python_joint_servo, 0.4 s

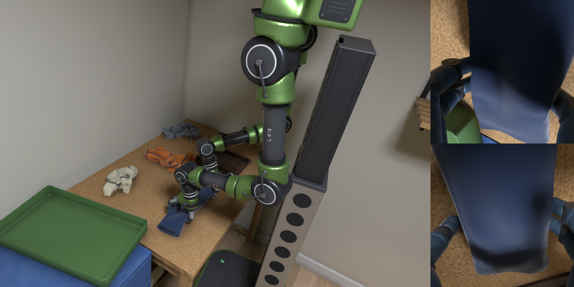R joints -38 -9 86 19 -96 45, 297 -31 32, 22 -3 -98, 97 -14 22, 94, tips 0 -55 146, 12 56 147, -12 57 147. L joints -13 -20 95 1 -90 5, 330 166 34, 41 -5 -91, -90 12 -42, 49, tips 0 34 146, 12 -32 147, -12 -31 147. Torso joints 816. Base. Camera -36 956 939, 25 -81 -52, -92 -37 13
right.servo_j([-0.671, -0.160, 1.496, 0.340, -1.673, 0.788])
right.gripper.move(0.094)
right.move_thumb(0.000, -0.055, 0.146)
right.move_index(0.012, 0.056, 0.147)
right.move_middle(-0.012, 0.057, 0.147)
left.servo_j([-0.228, -0.353, 1.659, 0.023, -1.572, 0.093])
left.gripper.move(0.049)
left.move_thumb(0.000, 0.034, 0.146)
left.move_index(0.012, -0.032, 0.147)
left.move_middle(-0.012, -0.031, 0.147)
torso.move(0.816)
base.move(0.000, 0.000, 0.000)

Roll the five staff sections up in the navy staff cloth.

right.servo_j([-0.700, -0.185, 1.525, 0.323, -1.640, 0.813])
right.gripper.move(0.069)
right.move_thumb(0.000, -0.042, 0.146)
right.move_index(0.012, 0.045, 0.147)
right.move_middle(-0.012, 0.045, 0.147)
left.servo_j([-0.228, -0.352, 1.658, 0.023, -1.573, 0.092])
left.gripper.move(0.046)
left.move_thumb(0.000, 0.033, 0.146)
left.move_index(0.012, -0.031, 0.146)
left.move_middle(-0.012, -0.029, 0.146)
